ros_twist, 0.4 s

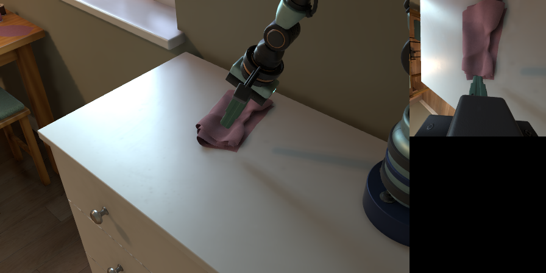R 309 -191 1011, 37 -23 -90, -77 47 -44, 0. Camera 334 549 1573, 2 -78 -63, -100 1 -5

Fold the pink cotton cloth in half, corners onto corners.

twist: {linear: {x: 0.008, y: -0.004, z: 0.034}, angular: {x: -0.01, y: 0.00, z: 0.01}}
gripper: {position: 0.040}
